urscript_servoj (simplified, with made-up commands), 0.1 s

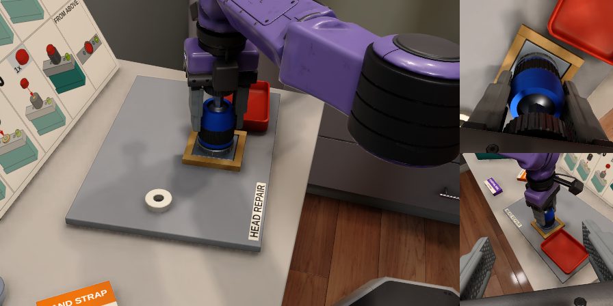R joints 142 74 68 143 99 43 0, 380 -63 310, 43 76 -50, 87 -48 2, 94. L joints 100 38 78 98 -53 -100 -160, 510 132 74, 0 0 -100, -94 -34 0, 52. Torso joints 727. Base. Camera 415 803 570, 8 -77 -64, -99 -16 6
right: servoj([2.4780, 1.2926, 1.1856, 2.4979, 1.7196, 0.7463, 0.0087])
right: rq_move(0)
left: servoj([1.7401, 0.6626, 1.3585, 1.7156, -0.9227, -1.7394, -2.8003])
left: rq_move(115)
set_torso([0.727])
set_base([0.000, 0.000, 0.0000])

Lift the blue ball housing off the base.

right: servoj([2.4755, 1.2943, 1.1821, 2.5007, 1.7143, 0.7429, 0.0108])
left: servoj([1.7791, 0.6527, 1.3058, 1.7136, -0.9121, -1.6977, -2.4125])
left: rq_move(142)
set_torso([0.729])
